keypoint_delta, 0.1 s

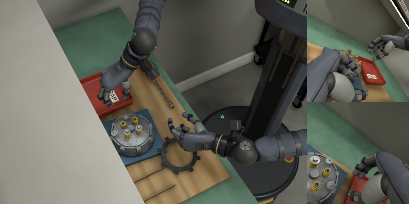R -116 975 686, -1 100 -2, -90 -2 -45, 30, tips 15 24 124, 24 69 125, 6 70 125, -10 40 66, -22 39 60. L 74 978 616, -43 21 88, 90 0 44, 18, tips 15 -23 124, 15 -70 125, 7 -43 74, -10 -40 66, -21 -39 59. Base. Camera 1117, 0 82 57, 100 0 0

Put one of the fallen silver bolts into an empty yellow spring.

R512505488501499494503500512t500501500i500500500m500500500r500500499l500500500 L500500500496500498504500502t500500500i500500500m499499500r500500499l499500499 B500500500
